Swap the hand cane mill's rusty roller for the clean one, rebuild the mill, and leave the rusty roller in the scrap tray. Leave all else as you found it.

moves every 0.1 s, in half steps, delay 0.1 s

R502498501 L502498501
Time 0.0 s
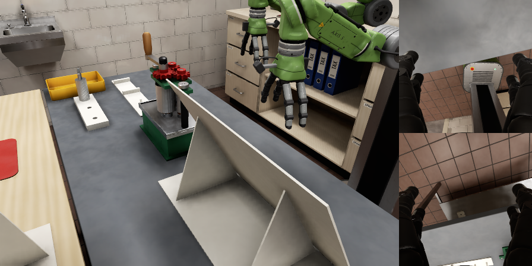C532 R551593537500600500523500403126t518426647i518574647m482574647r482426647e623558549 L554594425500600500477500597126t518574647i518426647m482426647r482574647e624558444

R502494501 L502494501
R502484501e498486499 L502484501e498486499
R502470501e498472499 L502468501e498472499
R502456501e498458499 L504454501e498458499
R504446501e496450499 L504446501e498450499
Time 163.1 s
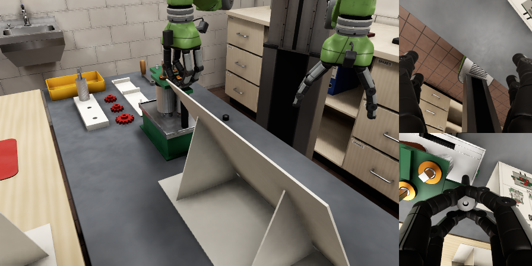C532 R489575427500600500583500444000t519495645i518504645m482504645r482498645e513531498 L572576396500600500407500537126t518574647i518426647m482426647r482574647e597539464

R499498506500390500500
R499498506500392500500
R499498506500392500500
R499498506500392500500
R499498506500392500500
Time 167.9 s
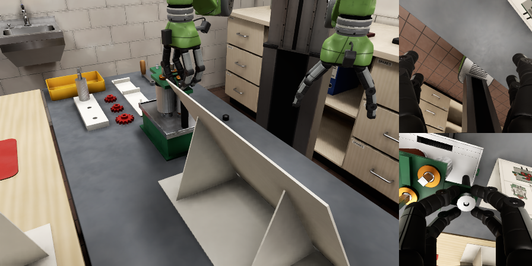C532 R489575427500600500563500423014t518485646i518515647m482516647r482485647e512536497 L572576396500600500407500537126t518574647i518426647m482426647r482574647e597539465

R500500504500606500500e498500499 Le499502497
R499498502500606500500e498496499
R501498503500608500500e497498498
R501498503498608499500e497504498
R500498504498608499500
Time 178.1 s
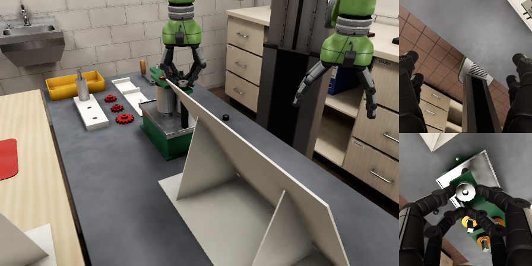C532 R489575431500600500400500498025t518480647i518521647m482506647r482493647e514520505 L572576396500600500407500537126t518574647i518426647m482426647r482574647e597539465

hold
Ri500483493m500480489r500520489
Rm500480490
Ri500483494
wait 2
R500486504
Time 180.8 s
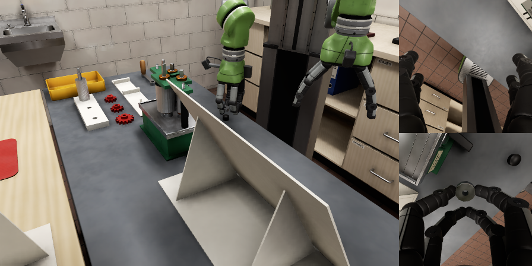C532 R523605446499600501547500588021t518481646i518519646m482505647r482495647e529552522 L572576396500600500407500537126t518574647i518426647m482426647r482574647e597539464

R530560517498572499500
R523554513500564500500
R516546509500552500500
R509538505498532499500
R503528504498512499500
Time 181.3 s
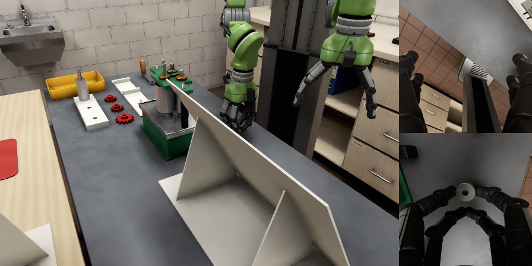C532 R530620449500600501588500547021t518481646i518519646m482505647r482495647e531559525 L572575396500600500407500537126t518574647i518426647m482426647r482574647e597539464

R499514502
hold
R500500504
hold
Rt500509497i500487496m500485493r500515493
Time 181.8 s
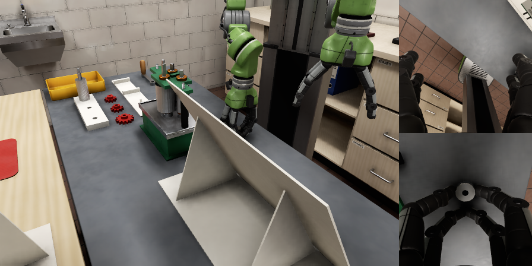C532 R530624449500600500591500542021t518481646i518519646m482505647r482495647e531561526 L572576396500600500407500537126t518574647i518426647m482426647r482574647e597539464

Rt500503499i500496499m500495498r500505498
Rt500499500i500501500m500501500r500499500
Rt500499500i500501500m500501500r500499500
R499502502t500498500i500501500m500502500r500498500
Rt500498500i500502500m500502500r500498500
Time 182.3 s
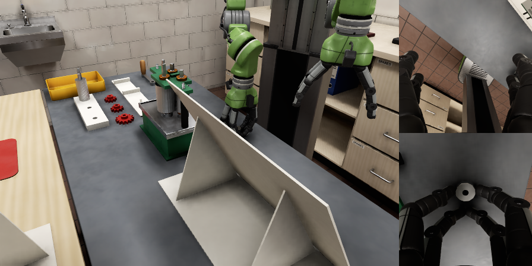C532 R530624449500600500591500542025t518480646i518521646m482507647r482493647e531561526 L572576396500600500407500537126t518574647i518426647m482426647r482574647e597539464

Rt500494500i500505500m500507500r500493500
Rt500494500i500507500m500517500r500485500
Rt500496500m500522499r500480500
Rt500501500i500505500m500521499r500480499
Rt500503500i500504500m500515499r500484499
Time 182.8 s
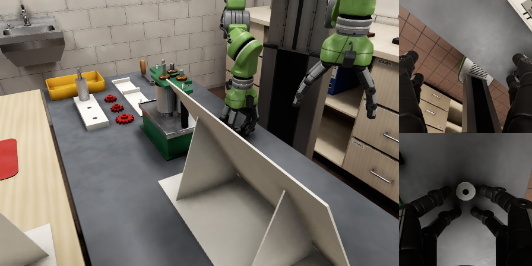C532 R530624449500600500591500542037t518473646i518526646m482519646r482483646e531561526 L572576396500600500407500537126t518574647i518426647m482426647r482574647e597539464

Rt500501500i500500501m500501500r500493500
Rt500502500i500496500m500495500r500505500
Rt500506498i500488497m500486498r500516498
Rt500511496i500481494m500481495r500522495
Rt500512496i500482494m500483495r500519494
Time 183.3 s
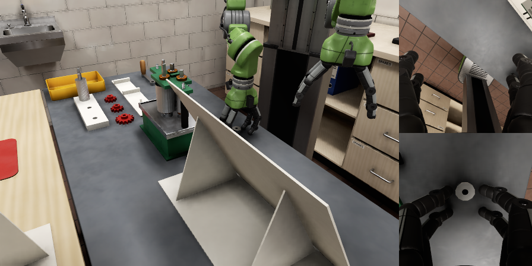C532 R530624449500600501591500542027t518479645i518521645m482523645r482479645e531561526 L572576396500600500407500537126t518574647i518426647m482426647r482574647e597539464

Rt500507498i500491498m500491498r500510498
R501494503t500503500i500498500m500502502r500498502e501484498
R501480503t500501500i500499500m500505502r500495502e500482500
R499464502t500499500i500500499m500505501r500495501
R489442503t500498499i500501499m500504500r500496500
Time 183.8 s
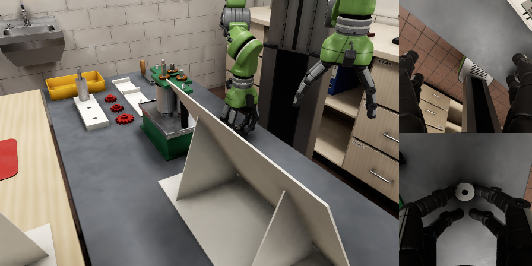C532 R530622449500600500591500542023t518480645i518519645m482514643r482488643e531558526 L572576396500600501407500537126t518574647i518426647m482426647r482574647e597539465

R478422502m500503500r500496500
R468412500500498500500t500497500i500502500m500504500r500496500
R462406499502496501500t500493501i500507501m500508501r500490502
R459404500t500487502i500514502m500515503r500483503
R456404501502498501500t500483501i500519502m500521503r500478503
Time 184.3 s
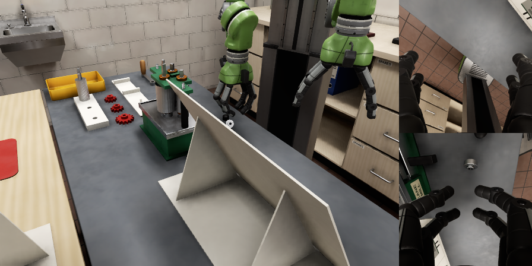C532 R523601449500600500590500544033t518474645i518523645m482521644r482480644e529551524 L572576396500600500407500537126t518574647i518426647m482426647r482574647e597539464

R458404501t500481501i500521502m500523503r500476502
R458404501502496501500t500480500i500521501m500522501r500477501
R456402501t500484500i500518500m500518500r500481500
R454404500
R450408499501498498500
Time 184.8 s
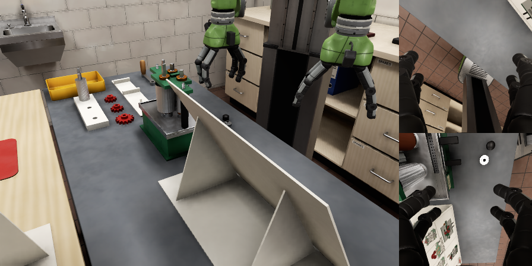C532 R513578448500600500589500546086t518448647i518550647m482550647r482450647e526539521 L572576396500600500407500537126t518574647i518426647m482426647r482574647e597539465

R440416501500496500500m500503500
R424436501500496500500
R411456498
R404478499502498501500e459460479 Le498502499
R406498500501496503500e461474483
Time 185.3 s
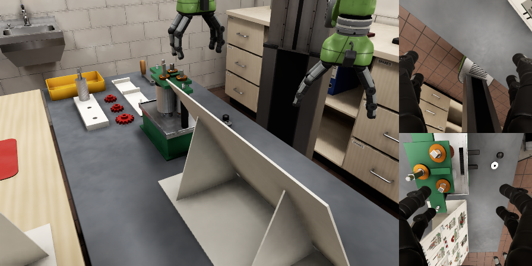C532 R495559447501600500588499548095t518444646i518556647m482556647r482445646e518523516 L572575396500600500407500537126t518574647i518426647m482426647r482574647e597539465

R429516499e470500488
R458528501e481516494
R482524504
R495516504
hold
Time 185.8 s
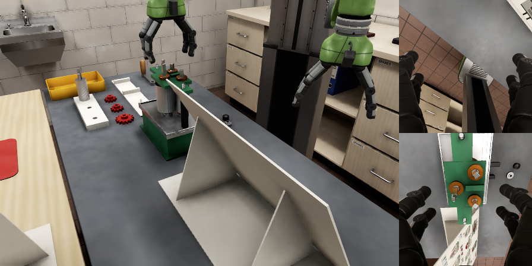C532 R479563447500600501587499549095t518444646i518556647m482556647r482445646e512521513 L572575396500600500407500537126t518574647i518426647m482426647r482574647e597539465

hold
hold
hold
R501522503498500499500t500503500i500499500m500499500r500502500
R502542501t500507501i500492501m500493501r500508501
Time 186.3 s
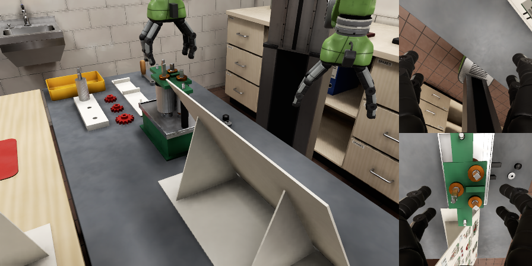C532 R479565447500600500587500549095t518445646i518556647m482556647r482445646e512524513 L572576396500600500407500537126t518574647i518426647m482426647r482574647e597539464

R503554504t500502500i500498500m500498500r500502500
R501552503t500502500i500496500m500497500r500504500
R501548503t500506500i500490500m500490500r500510500e502522505
R501538503t500499500i500501500m500500499r500498500
R501522503r500496500
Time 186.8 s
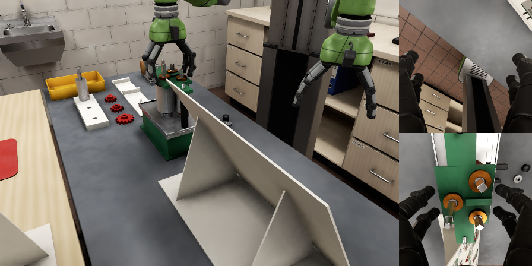C532 R479578447500600500587500549080t518451647i518548647m482548647r482453647e512530514 L572575396500600500407500537126t518574647i518426647m482426647r482574647e597539465

R501508503i500506500r500493500
R501500503m500503500r500497500
hold
Rt500505500i500498500m500496501r500502500
Rt500507500i500496500m500495500r500504500
Rt500506500m500495500
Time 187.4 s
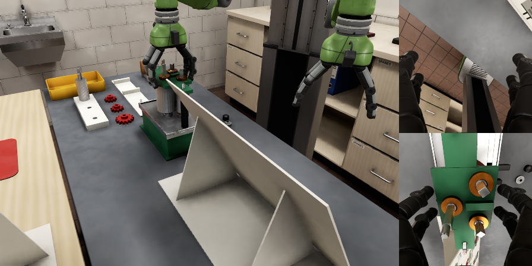C532 R479580447500600500587500549084t518451647i518551647m482550647r482448647e512532515 L572575396500600500407500537126t518574647i518426647m482426647r482574647e597539465

Rt500502500i500496500m500496500r500504500
Ri500496500m500495500r500504500
Rt500496500i500496500r500504500
Rt500496500i500496500m500501500r500504500
Ri500496500m500501500r500499500
Rt500507500i500492500m500491500r500508500
Rt500522498i500472496m500470496r500529496
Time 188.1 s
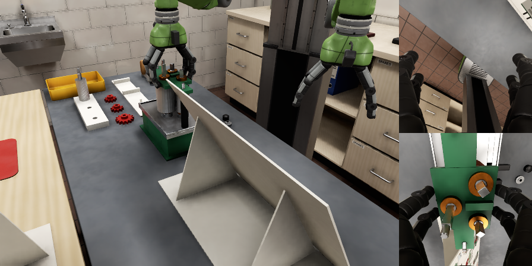C532 R479580447500600500587500549081t518449647i518546647m482547647r482452647e512532515 L572575396500600500407500537126t518574647i518426647m482426647r482574647e597539465

Rt500535493i500454487m500453487r500547487
Rt500537491i500449482m500448482r500552483
hold
Rt500535492i500449483
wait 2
R501482503
R501466503
R499454502
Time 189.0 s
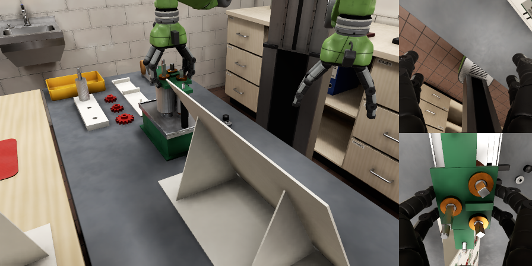C532 R479579447500600500587500549073t518455646i518544647m482544647r482455646e512531515 L572576396500600500407500537126t518574647i518426647m482426647r482574647e597539465

R501450503
R501450503
R501450503
R501452503
R497454505
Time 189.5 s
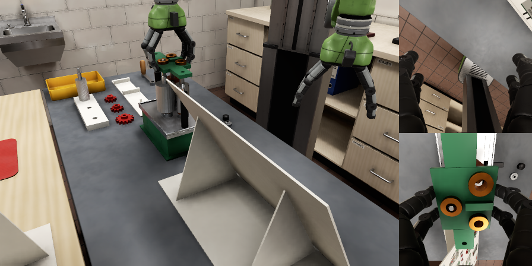C532 R479568447500600500587500549073t518455646i518544647m482544647r482455646e512525514 L572575396500600500407500537126t518574647i518426647m482426647r482574647e597539465

R486462520
R469470538
R452482560
R436494577
R431510583
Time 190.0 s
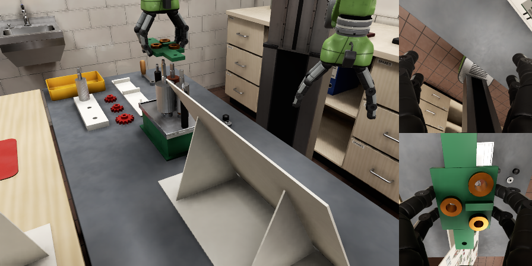C532 R473559453500600500587500549073t518455646i518544647m482544647r482455646e510519518 L572576396500600501407500537126t518574647i518426647m482426647r482574647e597539465

R432524581500498500500
R435538578
R438546573
R442552571
R444554572
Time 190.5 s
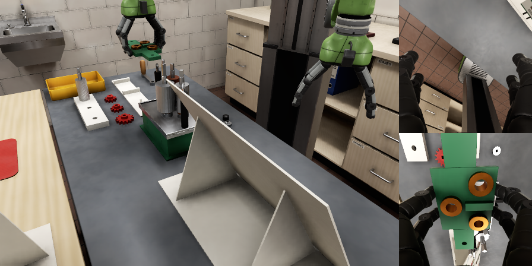C532 R453569475500600499587500550073t518455646i518544647m482544647r482455646e506526530 L572575396500600500407500537126t518574647i518426647m482426647r482574647e597539465

R446554575
R450552577
R455554580
R459554580
R465554583
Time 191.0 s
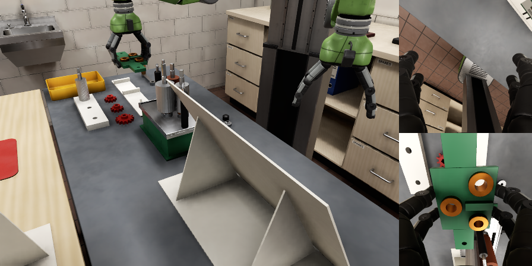C532 R441583493501600499587500550073t518455646i518544647m482544647r482455646e504532536 L572575396500600500407500537126t518574647i518426647m482426647r482574647e597539465

R466552584
R468552585
R466552584
R466552584
R466552584
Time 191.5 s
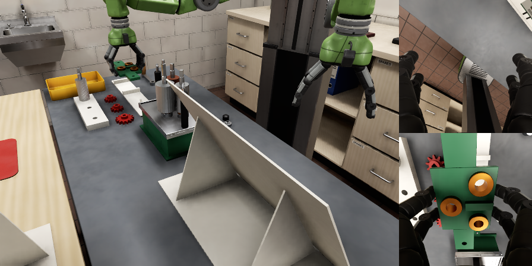C532 R431598515501600499587500550073t518455646i518544647m482544647r482455646e503539543 L572575396500600500407500537126t518574647i518426647m482426647r482574647e597539464

R466552584
R468554581
R474550566
R482546547
R492536526
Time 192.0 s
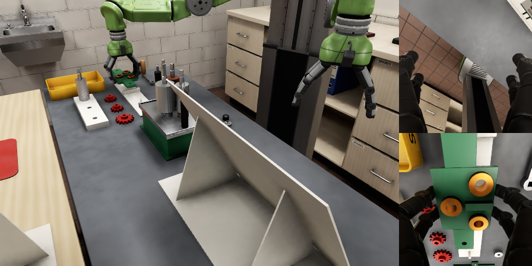C532 R422613536501600499587500550073t518455646i518544647m482544647r482455646e498544549 L572575397500600500407500537126t518574647i518426647m482426647r482574647e597539464

R500526509
R503512499
hold
hold
hold
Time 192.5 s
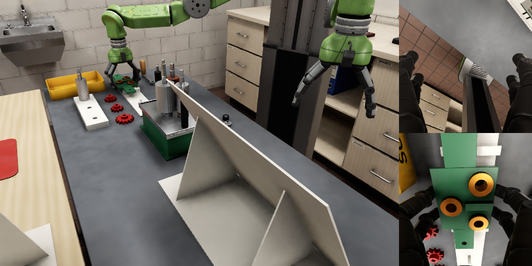C532 R421620539500600500587500550073t518455646i518544647m482544647r482455646e496546550 L572575397500600500407500537126t518574647i518426647m482426647r482574647e597539464

R502500501t500527496i500460490m500460490r500540491
Rt500509499i500486499m500486499r500514499
Rt500499500i500500501m500500501r500499500
Rt500499500i500501500m500501500r500499500
Rt500498500i500501500m500501500r500499500
Rt500498500i500502500m500502500r500499500
Rt500495500i500505500m500505500r500495500
Rt500494500i500507500m500507500r500493500
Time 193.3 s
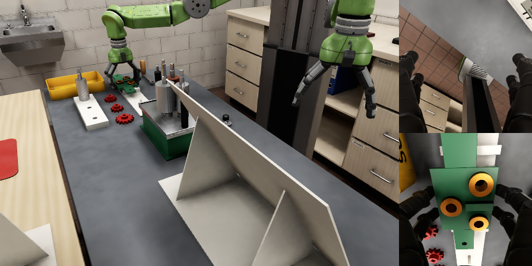C532 R421620539500600500587500550081t518451646i518548647m482548647r482451646e496546550 L572575396500600500407500537126t518574647i518426647m482426647r482574647e597539464

Rt500496500i500505500m500505500r500495500
Rr500498500
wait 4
R502496501
R502482501
R503468499
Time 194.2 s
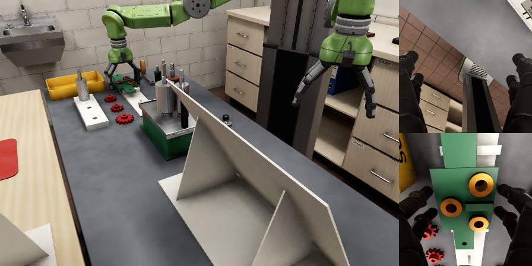C532 R421620539500600500587500550090t518447646i518553647m482553647r482447647e496546550 L572575396500600500407500537126t518574647i518426647m482426647r482574647e597539464

R503462499
R502466501
R502480501
R502492501
hold
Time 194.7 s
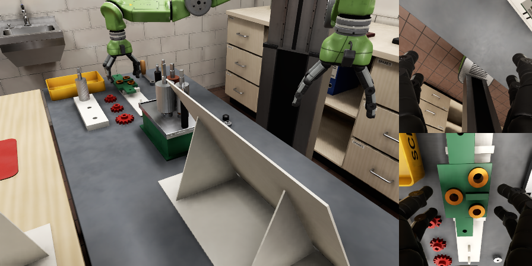C532 R421613539500600500587500550090t518447646i518553647m482553647r482447647e497544550 L572575396500600500407500537126t518574647i518426647m482426647r482574647e597539464

hold
Rt500505500i500498499m500498499r500503500
Rt500510500i500493499m500493499r500509500
Rt500513500i500489500m500489500r500512500
Rt500509500i500487500m500487500r500512500
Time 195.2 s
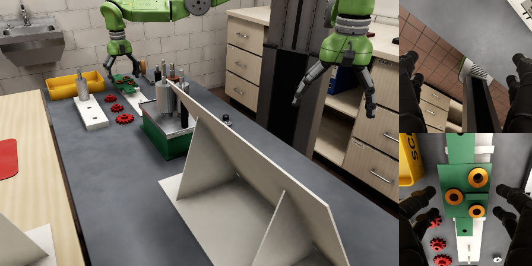C532 R421613539500600500587500550079t518453646i518549646m482549646r482452647e497544550 L572575396500600500407500537126t518574647i518426647m482426647r482574647e597539464

Rt500505500i500487500m500487500r500512500
Rt500503500i500488500m500488500r500512500
Rt500505500i500488500m500488500r500512500
Rt500510500i500488500m500488500r500512500
Rt500512500i500489500m500489500r500511500
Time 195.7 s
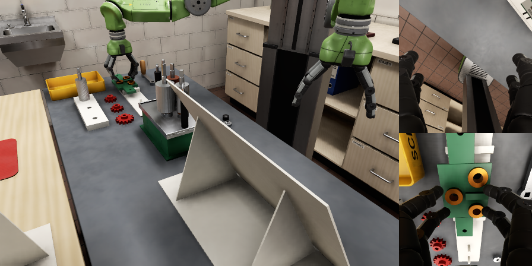C532 R421613539500600500587500550052t518463646i518531647m482531647r482469647e497544550 L572575396500600500407500537126t518574647i518426647m482426647r482574647e597539464

Rt500512500i500495500m500495500r500505500
Rt500503500i500499500m500499500r500501500
Rt500508498i500486496m500486496r500514496
Rt500502500i500498500m500498500r500502500
Rt500507499i500491498m500491498r500509498
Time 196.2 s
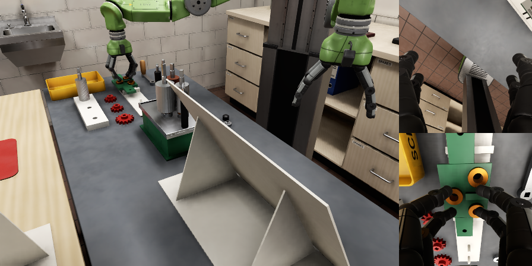C532 R421613539500600500587500550023t518478645i518517645m482517645r482483645e497544550 L572575396500600500407500537126t518574647i518426647m482426647r482574647e597539464

R504494497500498500500t500517495i500480492m500480492r500520492
R511478485500484500500t500500501i500504501m500504501r500496501
R519460470500466500500
R529448448500452500500
R540446429500444500500
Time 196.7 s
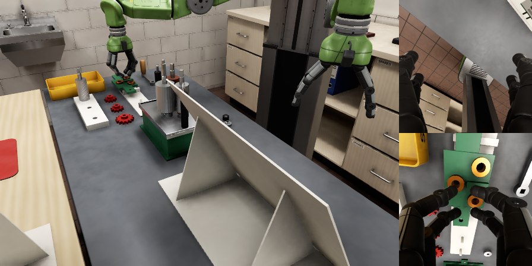C532 R423607535500600500577500564021t518480646i518518645m482518645r482482646e499542549 L572575397500600500407500537126t518574647i518426647m482426647r482574647e597539464

R545446420501442498500
R544446417501440498500
R544446417498440499500
R544448417498440499500e513482477
R545448420499440497500e507490476
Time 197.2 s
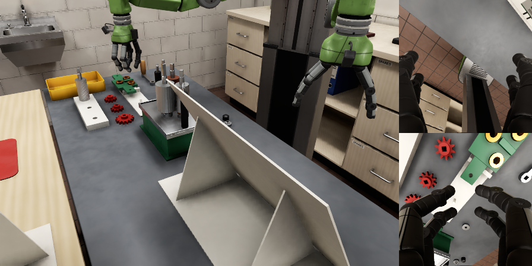C532 R434593513499600500533500594027t518478647i518521646m482522646r482479646e505536544 L572575396500600500407500537126t518574647i518426647m482426647r482574647e597539464

R545446420499440497500e502492471
R549446422498442499500e504488472
R554446425500442500500e506486473
R561446429501440498500e509486475
R565446433499440497500e509488475
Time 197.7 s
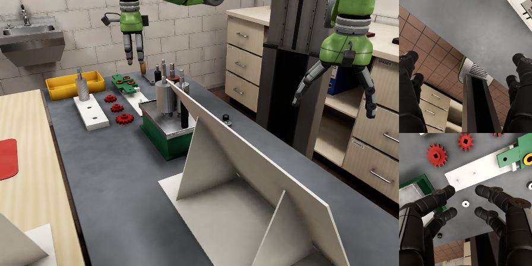C532 R447579492499600501479499598027t518478647i518521646m482522646r482479646e508534538 L572575396500600500407500537126t518574647i518426647m482426647r482574647e597539464

R568448437499440497500e513484477
R569450438498440499500e514482476
R573456436498440499500
R574466434501440498500
R577480433501442498500e515482469
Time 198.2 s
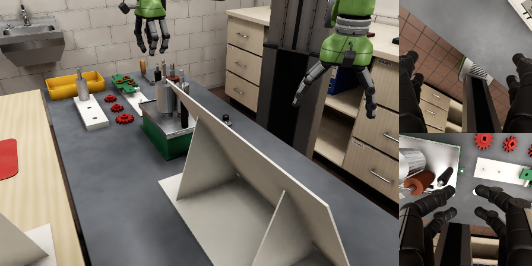C532 R467566473499600501427499568027t518478647i518522646m482522646r482479646e513527530 L572576396500600500407500537126t518574647i518426647m482426647r482574647e597539464

R574490434498444499500e513496468
R563496446498454499500e511500472
R545496461498466499500
R524500482498482499500
R508500498
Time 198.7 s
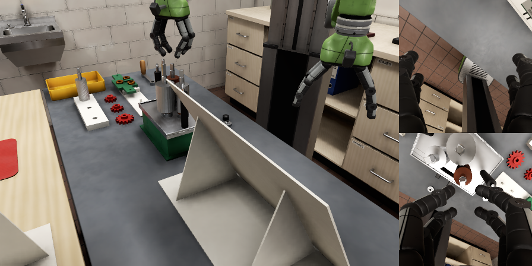C532 R481565460499600501407499538027t518478647i518522646m482522646r482479646e516526525 L572576396500600500407500537126t518574647i518426647m482426647r482574647e597539464

hold
hold
hold
hold
R499518502501494498500t500501500r500501500
